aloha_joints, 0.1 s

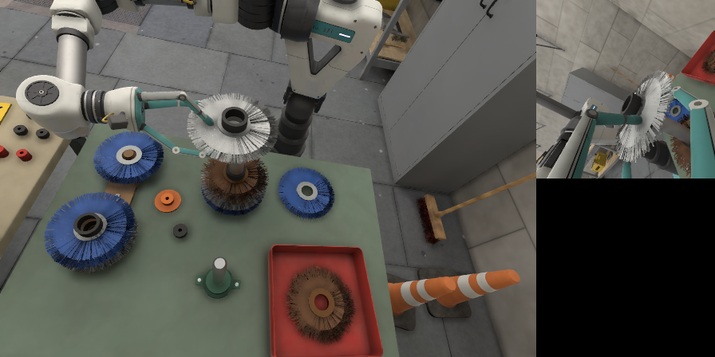R joints 88 78 -98 100 -8 87 -105, 396 -193 362, -36 93 -7, 2 -6 -100, 109, tips 0 27 180, 66 40 201, -65 41 201. Torso joints 287. Base. Camera 785 -73 782, -54 3 -84, -22 96 17
[1.532, 1.366, -1.715, 1.754, -0.138, 1.521, -1.824, 0.62, 0.000, 0.027, 0.180, 0.066, 0.040, 0.201, -0.065, 0.041, 0.201, 0.287, 0.000, 0.000, 0.000]

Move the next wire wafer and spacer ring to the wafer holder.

[1.522, 1.463, -1.695, 1.716, -0.101, 1.470, -1.828, 0.53, 0.000, 0.048, 0.162, 0.047, 0.017, 0.203, -0.048, 0.019, 0.203, 0.287, 0.000, 0.000, 0.000]
